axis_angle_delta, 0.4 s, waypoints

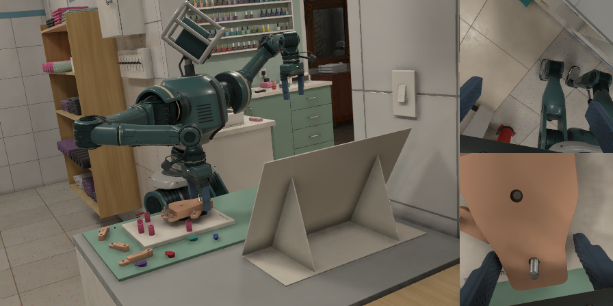R 338 -385 55, 1 0 -100, -91 42 -1, 77. L 307 281 278, 0 0 -100, 0 -100 0, 110. Base. Camera 1291 -1471 529, -59 78 -22, 81 58 -11

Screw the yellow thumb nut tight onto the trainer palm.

right position: 0.0 0.1 2.5
left position: 0.0 0.0 0.0
base: 0.0 0.0 0.0
